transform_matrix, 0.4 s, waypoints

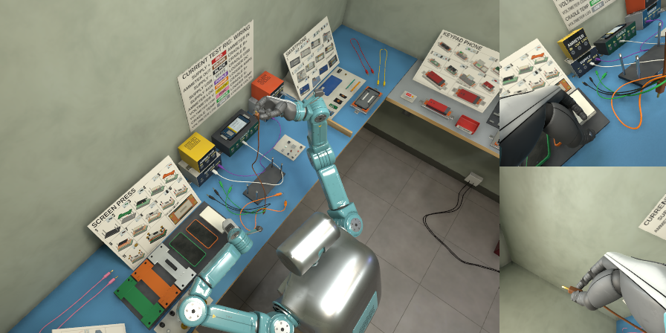R 509 -110 714, -5 94 33, 100 6 -1, 1, tips 17 35 124, 16 57 126, 6 45 62. L 511 37 96, -3 -20 -98, -99 15 0, 11, tips 15 -28 124, 15 -66 125, 6 -44 74. Base. Camera 120 415 1474, 34 -41 -85, -78 -62 -1
right matrix: 0.031 0.998 -0.052 0.509 -0.333 0.059 0.941 -0.110 0.943 -0.012 0.334 0.714; gripper: 0.001; thumb: 0.017 0.035 0.124; index: 0.016 0.057 0.126; middle: 0.006 0.045 0.062
left matrix: -0.144 -0.989 -0.029 0.511 -0.968 0.147 -0.204 0.037 0.206 -0.001 -0.978 0.096; gripper: 0.011; thumb: 0.015 -0.028 0.124; index: 0.015 -0.066 0.125; middle: 0.006 -0.044 0.074
base: 0.000 0.000 0.000

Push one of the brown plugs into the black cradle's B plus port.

right matrix: 0.062 0.988 -0.145 0.515 -0.371 0.157 0.915 -0.089 0.927 -0.003 0.376 0.713; gripper: 0.000; thumb: 0.018 0.043 0.122; index: 0.017 0.049 0.123
left matrix: -0.145 -0.989 -0.029 0.511 -0.968 0.148 -0.205 0.037 0.207 -0.001 -0.978 0.097; thumb: 0.014 -0.028 0.124; index: 0.015 -0.065 0.125; middle: 0.006 -0.043 0.074
